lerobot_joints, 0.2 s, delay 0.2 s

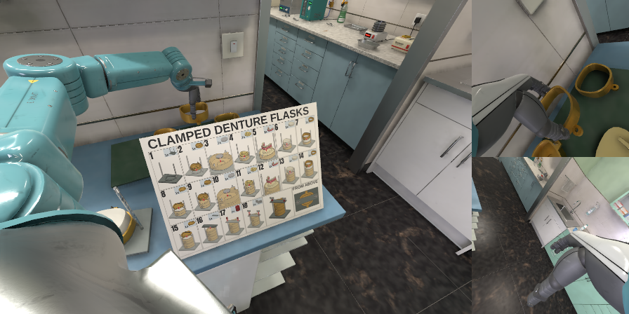R joints 78 109 -18 112 112 -101 15, 251 -467 434, 0 0 -100, 100 1 0, 96, tips 15 -12 123, 21 106 124, 4 106 125. L joints 97 73 -103 74 64 -56 55, 528 601 122, 0 0 -100, -75 -67 0, 86, tips 15 0 124, 24 -104 125, 7 -98 125. Torso joints 374. Base. Head 40 44. Camera 110 53 524, 55 46 -70, 64 -77 0
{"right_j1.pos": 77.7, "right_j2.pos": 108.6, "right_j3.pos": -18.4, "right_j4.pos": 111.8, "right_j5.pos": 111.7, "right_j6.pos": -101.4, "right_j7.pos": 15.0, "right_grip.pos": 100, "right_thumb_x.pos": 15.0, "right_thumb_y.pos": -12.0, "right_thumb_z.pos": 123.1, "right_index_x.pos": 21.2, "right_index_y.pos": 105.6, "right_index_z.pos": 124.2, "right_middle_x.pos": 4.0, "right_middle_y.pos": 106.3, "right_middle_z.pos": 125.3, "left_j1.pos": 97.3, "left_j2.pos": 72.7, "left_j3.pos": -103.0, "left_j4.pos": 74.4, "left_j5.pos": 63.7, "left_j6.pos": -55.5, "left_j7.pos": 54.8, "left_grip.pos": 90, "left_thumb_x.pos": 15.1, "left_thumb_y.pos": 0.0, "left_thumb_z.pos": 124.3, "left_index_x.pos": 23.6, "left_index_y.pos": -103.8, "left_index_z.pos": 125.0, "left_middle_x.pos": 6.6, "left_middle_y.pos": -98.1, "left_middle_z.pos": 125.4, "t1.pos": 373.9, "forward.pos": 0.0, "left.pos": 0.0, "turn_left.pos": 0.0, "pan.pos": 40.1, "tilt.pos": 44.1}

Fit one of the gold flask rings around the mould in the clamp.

{"right_j1.pos": 78.2, "right_j2.pos": 108.9, "right_j3.pos": -18.9, "right_j4.pos": 111.8, "right_j5.pos": 111.9, "right_j6.pos": -101.3, "right_j7.pos": 14.7, "right_grip.pos": 100, "right_thumb_x.pos": 15.0, "right_thumb_y.pos": -12.0, "right_thumb_z.pos": 123.1, "right_index_x.pos": 21.2, "right_index_y.pos": 105.6, "right_index_z.pos": 124.3, "right_middle_x.pos": 4.0, "right_middle_y.pos": 106.3, "right_middle_z.pos": 125.3, "left_j1.pos": 97.5, "left_j2.pos": 73.0, "left_j3.pos": -102.9, "left_j4.pos": 75.0, "left_j5.pos": 63.4, "left_j6.pos": -55.9, "left_j7.pos": 55.0, "left_grip.pos": 74, "left_thumb_x.pos": 16.5, "left_thumb_y.pos": -30.5, "left_thumb_z.pos": 123.3, "left_index_x.pos": 22.7, "left_index_y.pos": -90.5, "left_index_z.pos": 128.2, "left_middle_x.pos": 6.5, "left_middle_y.pos": -81.5, "left_middle_z.pos": 124.9, "t1.pos": 374.0, "forward.pos": -7.2, "left.pos": -7.2, "turn_left.pos": 3.0, "pan.pos": 40.0, "tilt.pos": 44.1}
